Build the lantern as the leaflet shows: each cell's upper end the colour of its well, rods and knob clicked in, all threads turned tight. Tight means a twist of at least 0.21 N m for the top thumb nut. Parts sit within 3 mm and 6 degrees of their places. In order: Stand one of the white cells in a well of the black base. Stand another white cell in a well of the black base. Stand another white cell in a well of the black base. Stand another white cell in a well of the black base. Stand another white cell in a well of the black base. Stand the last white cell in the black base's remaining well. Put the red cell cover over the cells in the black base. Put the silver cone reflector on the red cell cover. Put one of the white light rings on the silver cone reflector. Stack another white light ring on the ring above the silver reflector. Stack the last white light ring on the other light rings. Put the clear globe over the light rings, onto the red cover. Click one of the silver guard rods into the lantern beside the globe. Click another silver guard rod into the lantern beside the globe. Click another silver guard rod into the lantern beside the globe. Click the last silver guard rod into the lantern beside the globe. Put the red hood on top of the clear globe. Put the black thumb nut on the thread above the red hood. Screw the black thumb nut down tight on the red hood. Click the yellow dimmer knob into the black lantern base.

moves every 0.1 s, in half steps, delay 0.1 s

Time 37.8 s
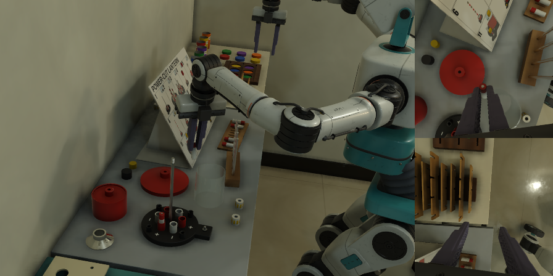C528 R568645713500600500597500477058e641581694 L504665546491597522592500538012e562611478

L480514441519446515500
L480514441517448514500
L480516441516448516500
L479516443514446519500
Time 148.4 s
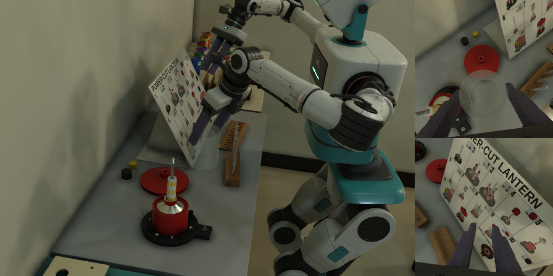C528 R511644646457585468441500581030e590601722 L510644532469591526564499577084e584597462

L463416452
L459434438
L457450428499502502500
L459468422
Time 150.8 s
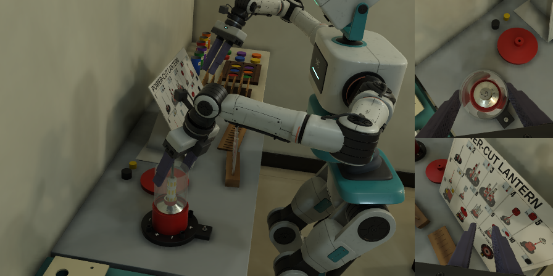C528 R511644646457585468441500581030e590601722 L492661502469591527566500575084e584604460

L502514501
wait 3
L500500500500500500510
L500500500500500500509
hold
hold
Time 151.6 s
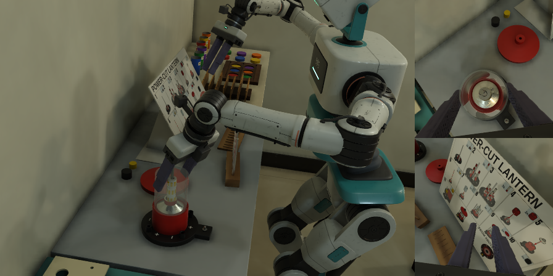C528 R511644646457585468441500581030e590601722 L492664502469591527566500575084e584605460

hold
hold
L503488495
L510466490
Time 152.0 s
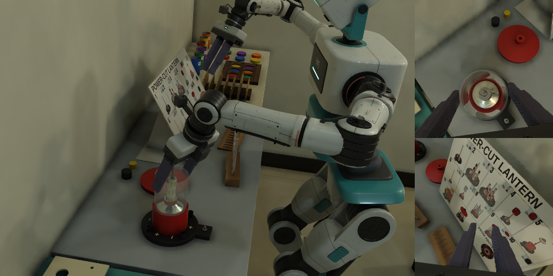C528 R511644646457585468441500581030e590601722 L492664502469591527566500575093e584605460

L520446488500498500460
L528438490499494497460e519480495
L536448509496488491490
L546472537490478485467
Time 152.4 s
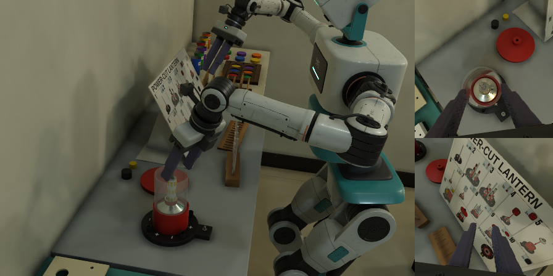C528 R511644646457585468441500581030e590601722 L496654500469591526564500577055e588603459

L556490561485466478500
L563496576485458473500
L566500587487456474500
L565504593490454476500
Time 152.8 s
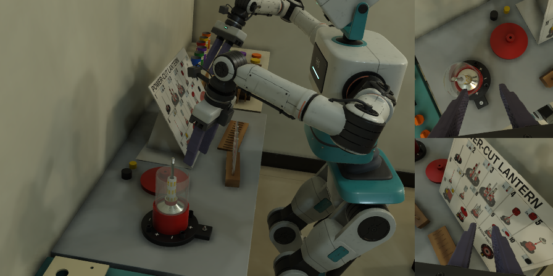C528 R511644646457585468441500581030e590601722 L508649511479597511544499590049e583597462

L559506595496452479500e450456545
L556506597500452484500
L555508599501452489500
L552510600503452490500
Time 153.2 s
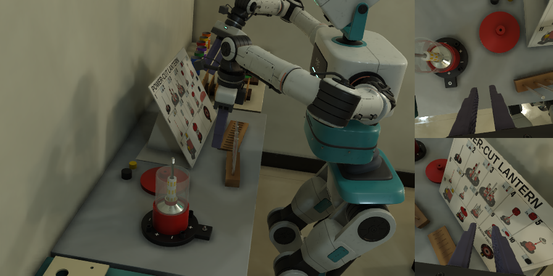C528 R511644646457585468441500581030e590601722 L522651532492600500510500599022e572588472

L549510598503452490500
L546508594502454492500
L538516576503464495500e469476551
L526528549502476497500
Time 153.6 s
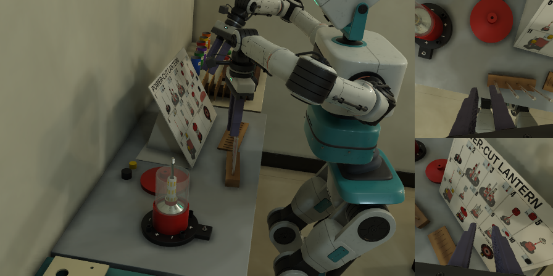C528 R511644646457585469441500581030e590601722 L533653554498600499475500597022e562582484

L513530526504486497500
L503520511
L501510503
L500504500500500500500
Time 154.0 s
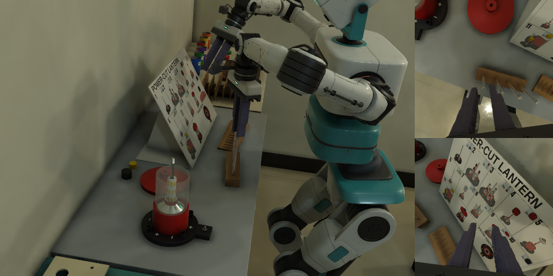C528 R511644646457585468441500581030e590601722 L537658561500600500463500593022e559581489

hold
hold
hold
L498520499
L498540499500502500500
